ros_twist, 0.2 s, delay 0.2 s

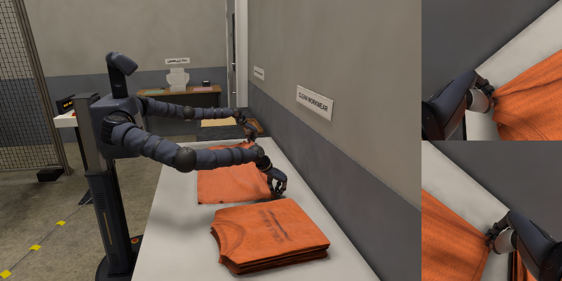R 729 -246 850, -5 0 -100, 100 0 -5, 1, tips 15 34 125, 22 50 126, 5 51 126, -12 47 122, -28 49 109. L 744 376 851, -5 0 -100, -100 1 5, 1, tips 16 -37 124, 20 -55 125, 5 -51 127, -12 -47 122, -27 -49 109. Base. Camera 415 -1249 1499, 3 93 -36, 100 -6 -5

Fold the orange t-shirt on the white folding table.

right_twist: {linear: {x: 0.002, y: 0.004, z: -0.003}, angular: {x: 0.00, y: 0.00, z: 0.00}}
right_gripper: {position: 0.000}
right_thumb: {thumb_x: 0.000, thumb_y: 0.000, thumb_z: 0.000}
right_index: {index_x: 0.000, index_y: 0.000, index_z: 0.000}
right_middle: {middle_x: 0.000, middle_y: 0.000, middle_z: 0.000}
right_ring: {ring_x: 0.000, ring_y: 0.000, ring_z: 0.000}
right_little: {little_x: 0.000, little_y: 0.000, little_z: 0.000}
left_twist: {linear: {x: 0.000, y: 0.000, z: 0.000}, angular: {x: 0.00, y: 0.00, z: 0.00}}
left_gripper: {position: 0.000}
left_thumb: {thumb_x: 0.000, thumb_y: 0.000, thumb_z: 0.000}
left_index: {index_x: 0.000, index_y: 0.000, index_z: 0.000}
left_middle: {middle_x: 0.000, middle_y: 0.000, middle_z: 0.000}
left_ring: {ring_x: 0.000, ring_y: 0.000, ring_z: 0.000}
left_little: {little_x: 0.000, little_y: 0.000, little_z: 0.000}
cmd_vel: {linear: {x: 0.000, y: 0.000}, angular: {z: 0.00}}
